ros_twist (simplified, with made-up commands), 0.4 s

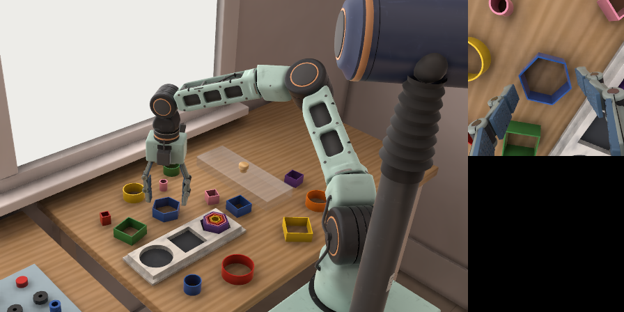R 609 -17 57, 0 -1 -100, -75 -66 1, 82. Base. Camera -376 784 970, 58 -62 -52, -70 -71 7

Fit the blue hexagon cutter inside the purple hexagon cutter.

twist: {linear: {x: -0.001, y: -0.001, z: -0.041}, angular: {x: 0.00, y: 0.00, z: 0.00}}
gripper: {position: 0.082}
cmd_vel: {linear: {x: 0.000, y: 0.000}, angular: {z: 0.000}}
